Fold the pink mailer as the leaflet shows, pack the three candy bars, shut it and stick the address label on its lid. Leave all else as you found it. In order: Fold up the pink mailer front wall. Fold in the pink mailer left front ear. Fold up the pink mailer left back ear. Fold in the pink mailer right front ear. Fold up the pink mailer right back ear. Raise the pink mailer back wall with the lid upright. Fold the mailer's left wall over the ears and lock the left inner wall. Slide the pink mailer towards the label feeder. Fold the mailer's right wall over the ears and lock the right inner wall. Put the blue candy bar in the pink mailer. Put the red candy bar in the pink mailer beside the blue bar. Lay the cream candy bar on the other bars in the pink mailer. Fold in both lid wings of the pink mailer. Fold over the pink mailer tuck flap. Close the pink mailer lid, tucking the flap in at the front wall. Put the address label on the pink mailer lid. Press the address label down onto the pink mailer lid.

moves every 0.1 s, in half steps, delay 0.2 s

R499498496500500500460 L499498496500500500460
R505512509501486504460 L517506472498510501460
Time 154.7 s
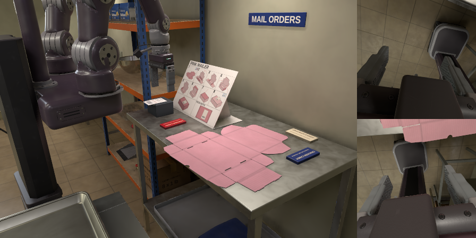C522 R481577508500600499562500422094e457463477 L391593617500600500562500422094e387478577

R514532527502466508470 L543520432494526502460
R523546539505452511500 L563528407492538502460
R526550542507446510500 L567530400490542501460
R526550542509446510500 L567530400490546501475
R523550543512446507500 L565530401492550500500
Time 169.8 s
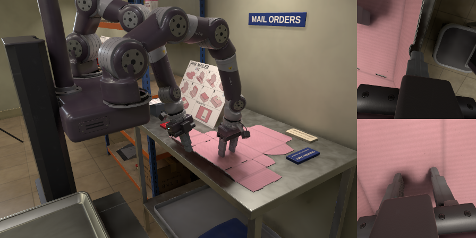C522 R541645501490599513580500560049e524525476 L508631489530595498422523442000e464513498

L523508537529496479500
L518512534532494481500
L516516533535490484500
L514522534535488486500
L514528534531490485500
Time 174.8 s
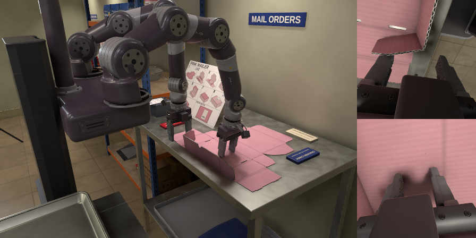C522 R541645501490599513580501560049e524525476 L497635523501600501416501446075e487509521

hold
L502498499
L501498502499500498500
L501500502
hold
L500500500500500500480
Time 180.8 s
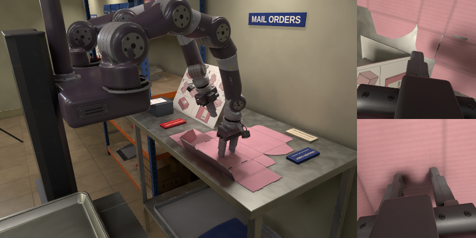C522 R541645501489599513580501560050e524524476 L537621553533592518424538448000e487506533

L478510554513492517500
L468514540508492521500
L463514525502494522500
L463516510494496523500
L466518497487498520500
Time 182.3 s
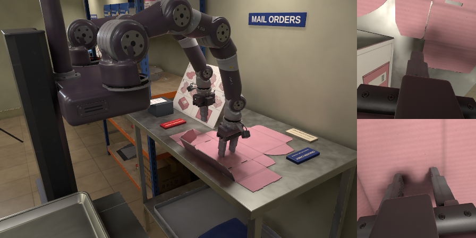C522 R541645501490599513580501560050e524524476 L524630557500600501416501445000e486517541

L498498499
hold
L498498499
L495496497
L495496495
L495498497
hold
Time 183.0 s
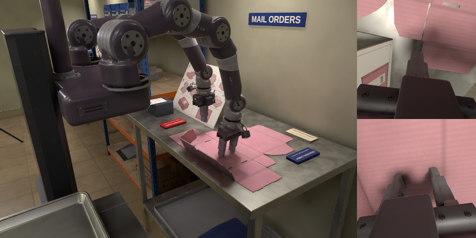C522 R541645501490599513580501560050e524524476 L524630556501600500416501445000e486516541

hold
R498504499 L504516505
R498510499 L507534510
R498514499 L508542512
R498518499 L508540512
L510542512500500500500
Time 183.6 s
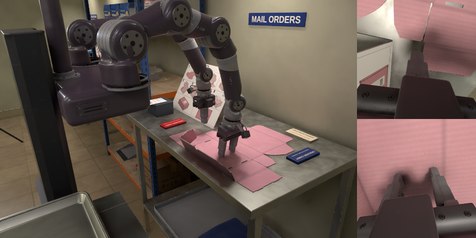C522 R541645501490599513580501560050e524525477 L525635558500600500416501445000e486524541

L510540512
L508532506
R498518499 L504520501
L501510498
L503502495
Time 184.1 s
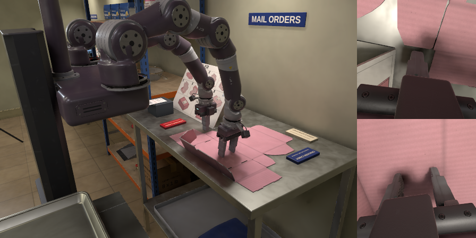C522 R541645501490599512580501560050e524525477 L527645560500600500416500445000e485536542

L509502487
L513502480
L512502482
hold
L507494488
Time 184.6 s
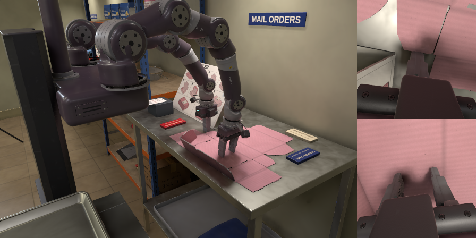C522 R541645501490599512580501560050e524525477 L528645559500600501416501445000e485536541

L506488486
L506480486
L506478486
L506476486
L508476485
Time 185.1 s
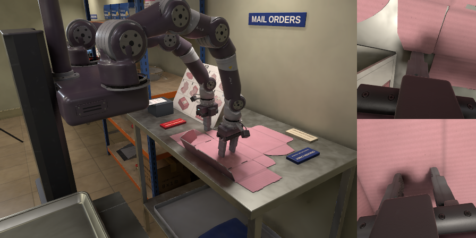C522 R541645501491599512580501560050e524525477 L528643559500600502416501445000e486533540

L506484486
hold
hold
hold
L508486483
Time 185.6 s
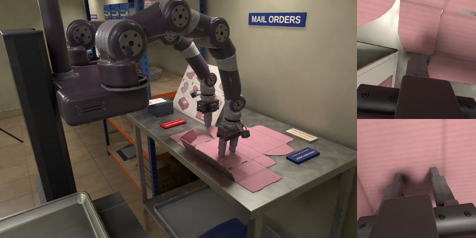C522 R541645501490599512580501560050e524525477 L529638557500600501416501445000e486529540

L514470475
L519462465
L523464462
L526470459
L528478459
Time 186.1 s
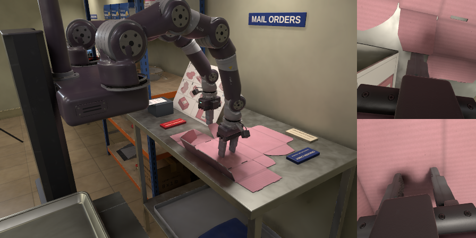C522 R541645501490599512580501560050e524525477 L532632553500600501416501445000e488523536

L527488457
L529498456
L527510457
L527520461
L522532467
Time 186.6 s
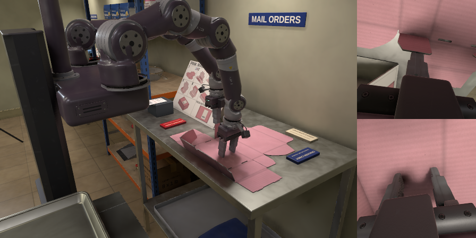C522 R541645501490599512580501560050e524525477 L539629541500600501416500445000e490525529

L517540472
L513546480
L511546487
L504538493
L499526498
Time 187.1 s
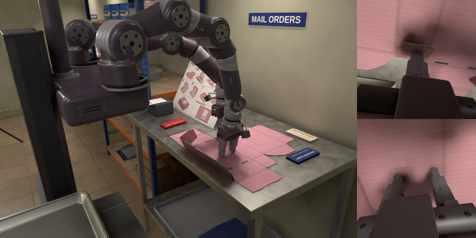C522 R541645501490599512580501560050e524525477 L544638534500600500416500445000e489542524

L500514500
R498512501500500500500 L501498502
R505478495495502497500 L501464502
R511436489490506493500 L501424502500500500540
R517404485487506489500 L498404492500500500540
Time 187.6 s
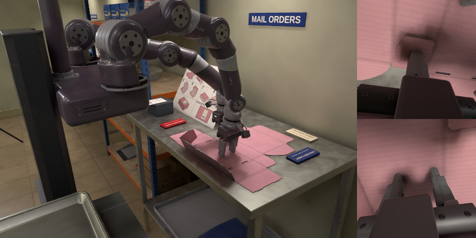C522 R541645501490599511580501560050e524523477 L544642533500600500416500445000e489542524

R509402479485506490525 L489414476500500500538
R497422461487506491500 L476456451
R486446442492504494500 L464500431
R474472422 L459530426
R466490410 L463544434
